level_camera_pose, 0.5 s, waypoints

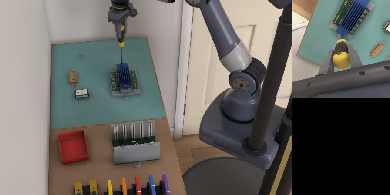R -102 1031 1479, -1 100 0, -55 -1 -84, 31. Base. Camera 1245, 0 69 72, 100 0 0
R474758620499600500445499416031 B500500500

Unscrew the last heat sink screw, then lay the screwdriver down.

R474758621499600500551500414000
